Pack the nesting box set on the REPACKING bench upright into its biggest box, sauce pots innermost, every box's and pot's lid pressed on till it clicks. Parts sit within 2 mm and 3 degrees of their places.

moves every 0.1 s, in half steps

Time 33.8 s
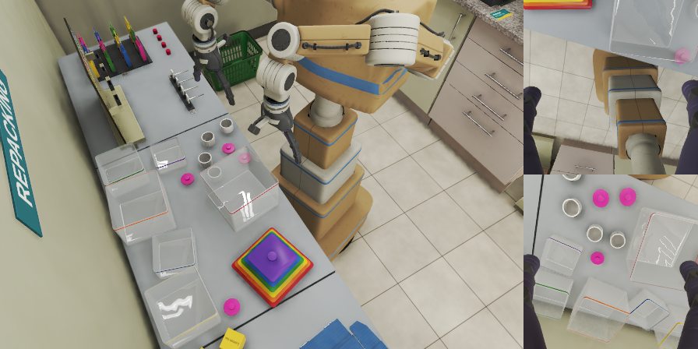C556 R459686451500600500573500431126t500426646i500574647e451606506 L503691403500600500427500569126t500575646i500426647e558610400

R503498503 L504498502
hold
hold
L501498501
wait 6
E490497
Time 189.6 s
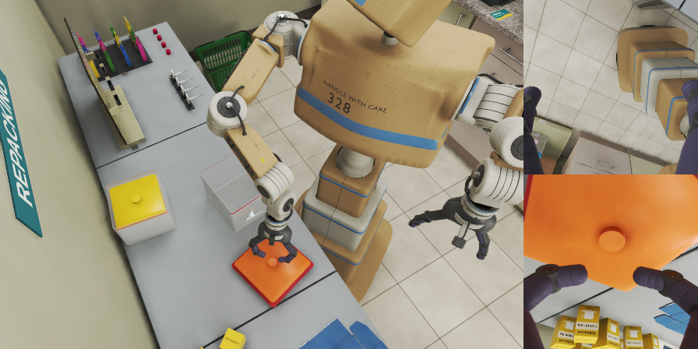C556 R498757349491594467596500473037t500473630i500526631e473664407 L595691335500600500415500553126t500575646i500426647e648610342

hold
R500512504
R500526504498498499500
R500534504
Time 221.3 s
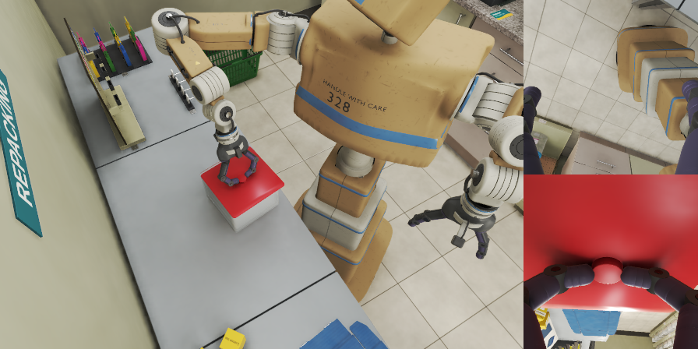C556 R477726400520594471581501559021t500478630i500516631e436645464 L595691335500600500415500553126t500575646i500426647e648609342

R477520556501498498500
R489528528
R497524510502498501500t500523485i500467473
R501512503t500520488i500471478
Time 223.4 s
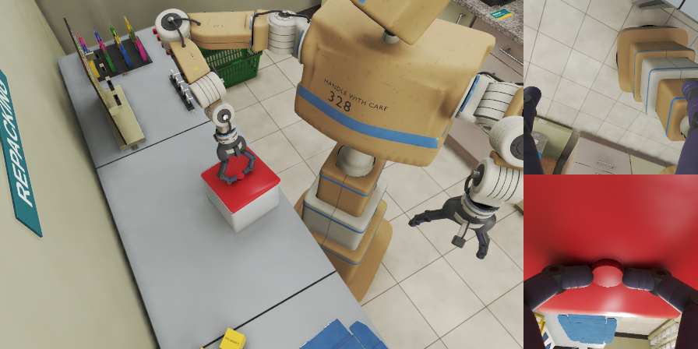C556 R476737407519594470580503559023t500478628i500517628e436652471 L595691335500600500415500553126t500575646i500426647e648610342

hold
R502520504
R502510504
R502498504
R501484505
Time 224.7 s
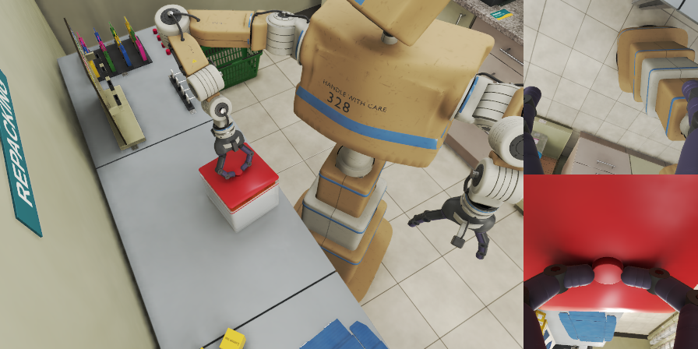C556 R474733409519594470580502559021t500478630i500516631e436650474 L595691335500600500415500553126t500575646i500426647e648609342

hold
R503498499
hold
hold
R503496502
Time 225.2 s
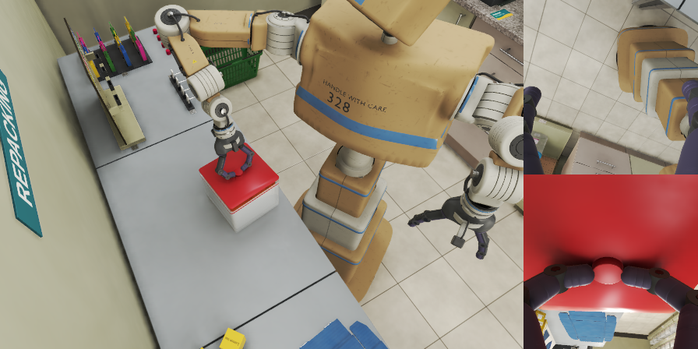C556 R475733409519594470580502559021t500478630i500516631e436650474 L595691335500600500415500553126t500575646i500426647e648609342

hold
R502496501
R502488501
R502480501
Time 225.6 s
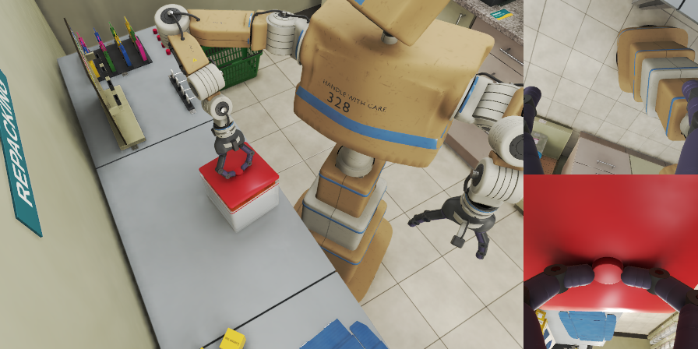C556 R475732409519594470580503560021t500478630i500516631e436650474 L595691335500600500415500553126t500575646i500426647e648610342

R499488502505500499500
hold
R500500500503500499500
hold
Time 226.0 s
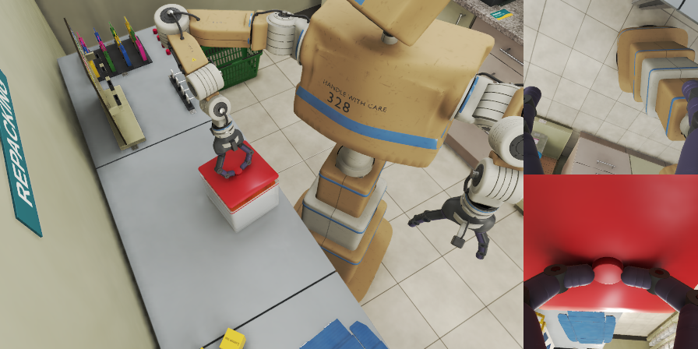C556 R474731409520594473580500560021t500478630i500516631e436649473 L595691335500600500415500553126t500575646i500426647e648610342

hold
hold
R502510501
R502524501502500501500
R502526501
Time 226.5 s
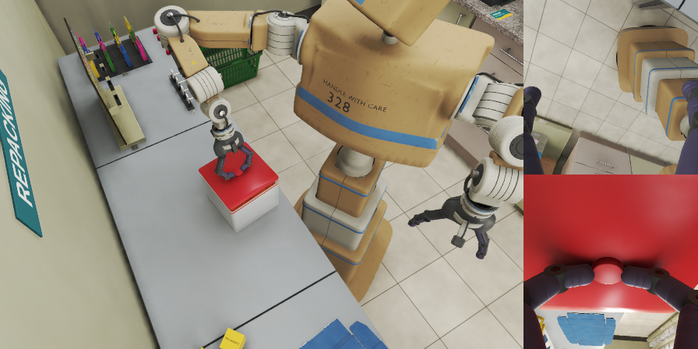C556 R474734409520594474580500559021t500478630i500516631e436650472 L595691335500600500415500553126t500575646i500426647e648610342

R503522502e499504490
R503516502
R502514501t500513493i500479486
R502518501t500515492i500476484
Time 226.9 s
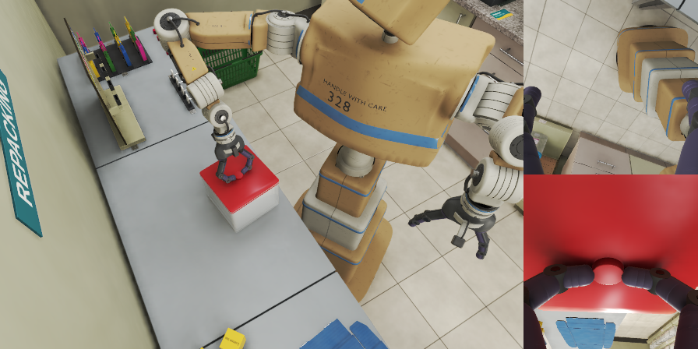C556 R474737408519594473580500560022t500478629i500517630e436651470 L595691335500600500415500553126t500575646i500426647e648609342

R503522502t500518491i500473483
R503520502t500520490i500471481
R503520502t500522489i500468479
Rt500524487i500466476
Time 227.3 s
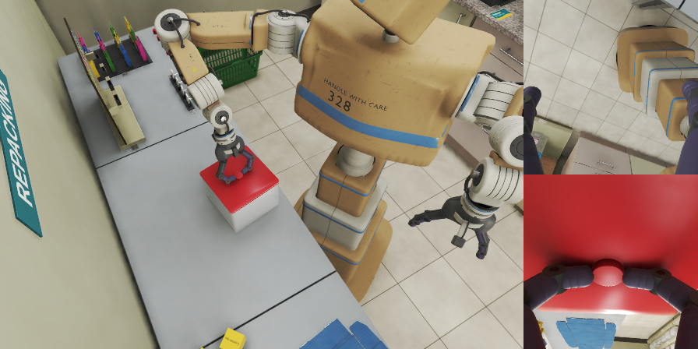C556 R475738408519594473580501559022t500478628i500517629e436652470 L595691335500600500415500553126t500575646i500426647e648609342

hold
hold
R503524502
R503526502
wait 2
R503518502
R502508504
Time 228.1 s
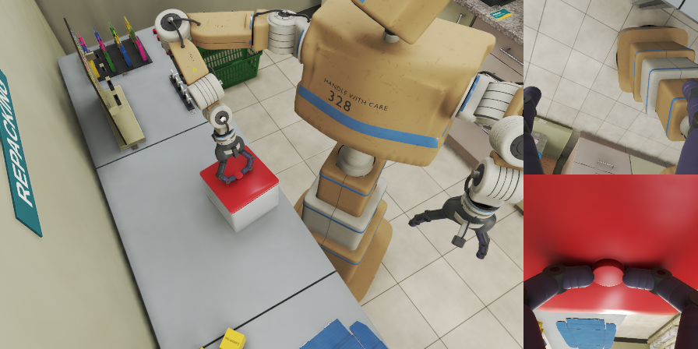C556 R474738408519595474580500559022t500478628i500517629e436652470 L595691335500600500415500553126t500575646i500426647e648609342

R502500504
R501492505
R501488505t500523485i500465473
R502486504t500522485i500467473
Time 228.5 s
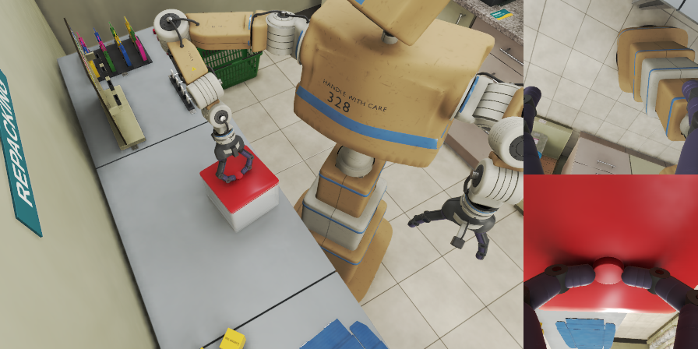C556 R474737409519595474580500560021t500479631i500516631e436651470 L595691334500600500415500552126t500575646i500426647e648609342

R503486502t500523484i500467472
Rt500524483i500466470
hold
hold
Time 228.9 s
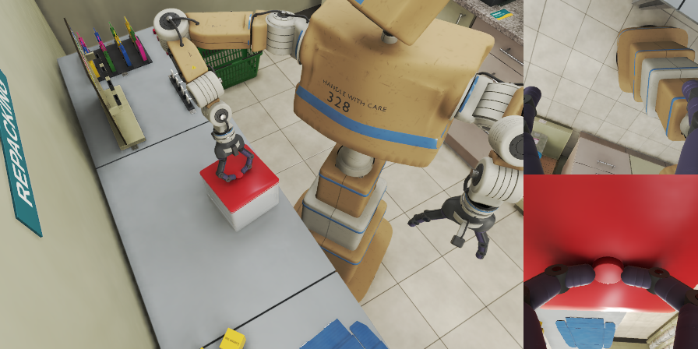C556 R474736409520595474580500560021t500479631i500516632e436651471 L595691335500600500415500553126t500575646i500426647e648609342

hold
hold
R502496501
R502498501
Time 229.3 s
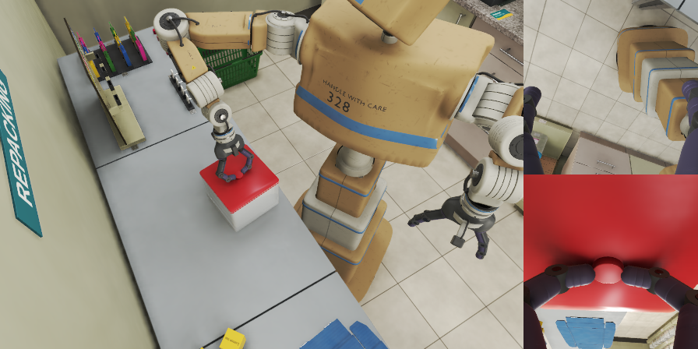C556 R474737409520595474580500560021t500479631i500516632e436651471 L595691335500600500415500553126t500575646i500426647e648609342

R502500501
R501500503
hold
Rt500522484i500467472
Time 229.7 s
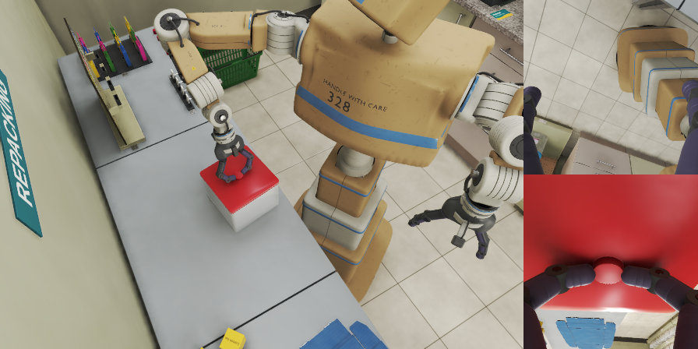C556 R474737409519594474580500559021t500479631i500516632e436651471 L595691335500600500415500553126t500575646i500426647e648609342

Rt500520486i500469476
Rt500517489i500473481
Rt500512493i500481488
Rt500504498i500493497
Rt500499500i500501500
Rt500497500i500503500
Rt500495500i500505500
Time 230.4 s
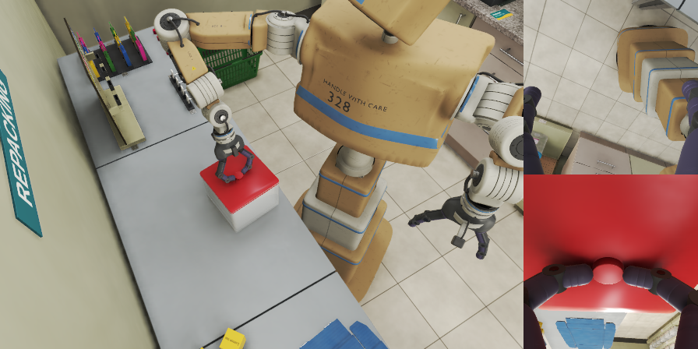C556 R474737409519595474580500560025t500476631i500518631e436651471 L595691335500600500415500553126t500575646i500426647e648609342

Rt500486500i500516499
Rt500486501i500517499
Rt500488501i500516499
R502496501i500507499
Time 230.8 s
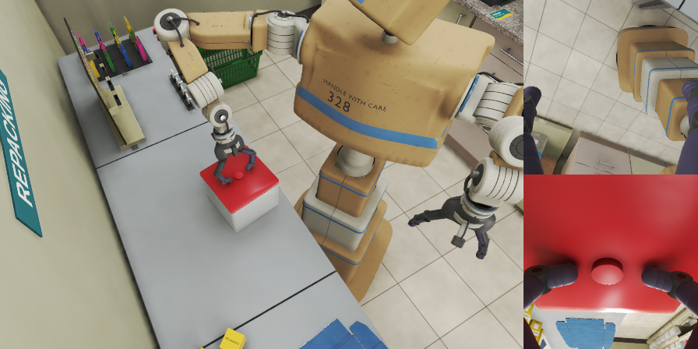C556 R474737409519595474580500560055t500463631i500535630e436651471 L595691335500600500415500553126t500575646i500426647e648609342

R502484501t500497500i500499500
R502466501i500496500
R499444506t500506499i500496500
R496428511t500507499i500497500
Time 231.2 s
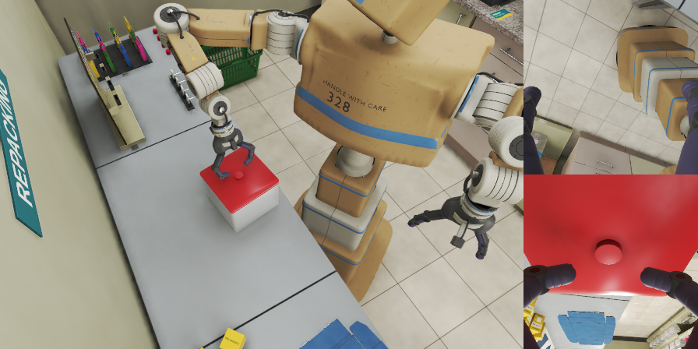C556 R474728409519595474580500559051t500464630i500532630e436648473 L595691335500600500415500553126t500575646i500426647e648609342

R488420521
R484422528
R486438524
R491458516
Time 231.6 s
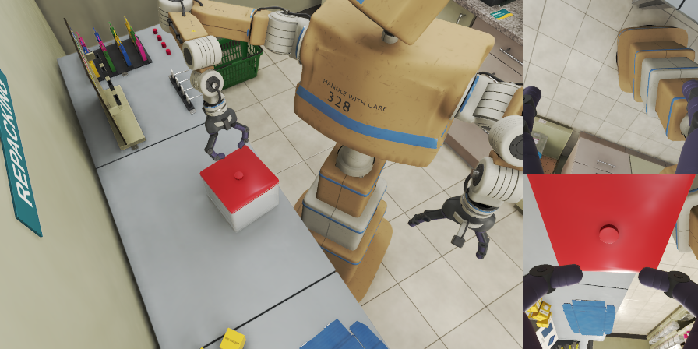C556 R470714414519594473580500559046t500468630i500531630e437644482 L595691335500600500415500552126t500575646i500426647e648609342

R496480507
hold
hold
hold
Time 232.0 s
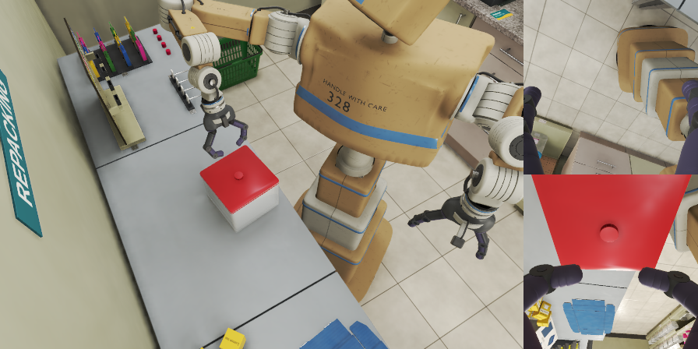C556 R470712415519595474580500560046t500468630i500531630e437643483 L595691335500600500415500553126t500575646i500426647e648609342

hold
hold
hold
hold
